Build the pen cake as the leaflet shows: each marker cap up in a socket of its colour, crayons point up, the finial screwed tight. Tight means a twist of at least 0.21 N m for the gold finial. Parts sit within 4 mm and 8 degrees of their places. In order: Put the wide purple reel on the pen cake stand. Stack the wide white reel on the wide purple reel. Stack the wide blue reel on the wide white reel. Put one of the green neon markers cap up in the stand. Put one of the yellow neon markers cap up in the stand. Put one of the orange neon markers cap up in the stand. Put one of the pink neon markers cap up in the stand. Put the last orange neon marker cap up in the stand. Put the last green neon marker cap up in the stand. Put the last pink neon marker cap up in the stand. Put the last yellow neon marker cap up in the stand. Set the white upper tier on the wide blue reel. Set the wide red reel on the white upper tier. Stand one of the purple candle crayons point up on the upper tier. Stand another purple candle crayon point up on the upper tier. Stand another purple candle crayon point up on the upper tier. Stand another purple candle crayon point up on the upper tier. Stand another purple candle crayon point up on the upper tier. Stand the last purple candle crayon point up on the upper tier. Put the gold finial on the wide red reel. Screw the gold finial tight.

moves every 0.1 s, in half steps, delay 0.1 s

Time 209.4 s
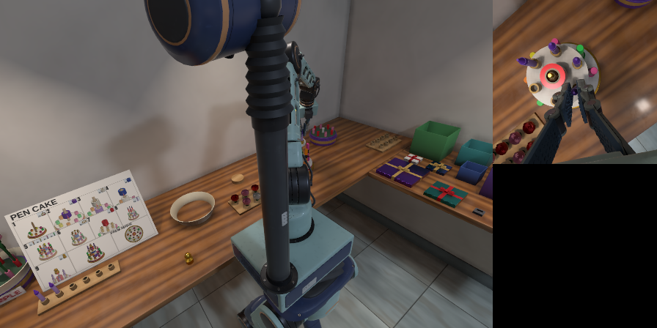C532 R553641533495595530598500517010e522536441

hold
hold
hold
R499504502500500500515
R499504502500500500513
hold
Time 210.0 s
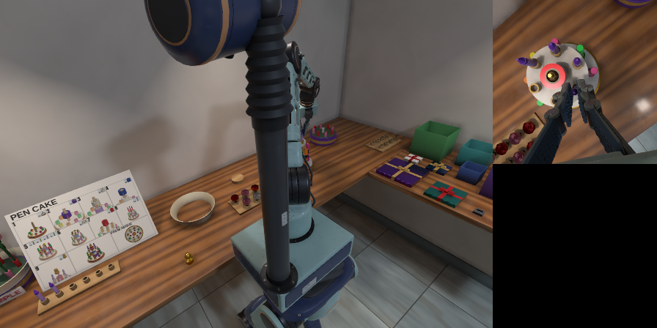C532 R553641533495595530598500517013e522536441

hold
hold
hold
hold
hold
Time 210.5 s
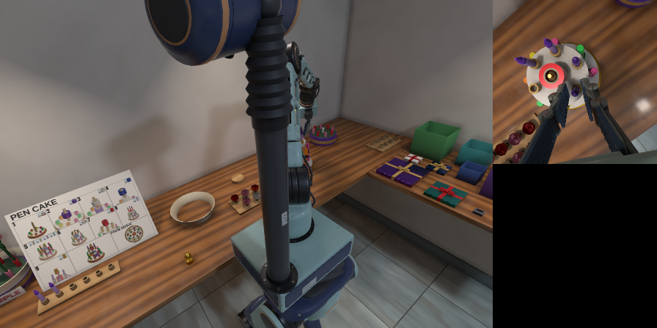C532 R553641534495595530598500517023e522536441

hold
hold
hold
hold
R500474500
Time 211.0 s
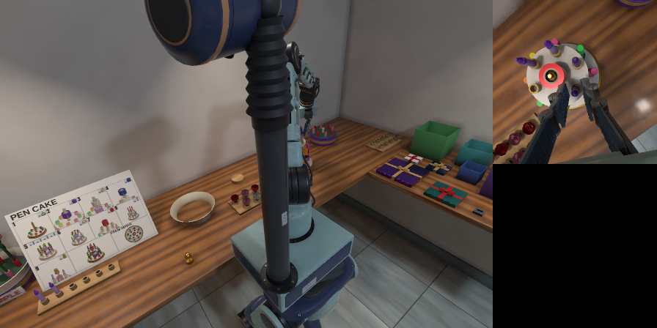C532 R553641534495595530598500517023e522536441

R499444498
R492414493
R481398486500496500500
R455404470500492500500
R428424449499488502503
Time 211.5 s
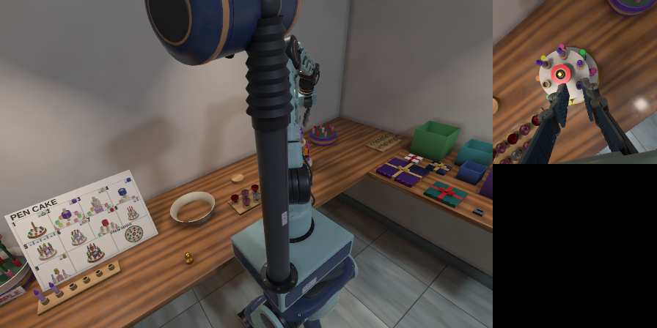C532 R550621531495595531598499519023e519528431

R407456436499484502500
R402484430499482502500
R396504429499480502500
R396514429501480502500
R398520429501482504500
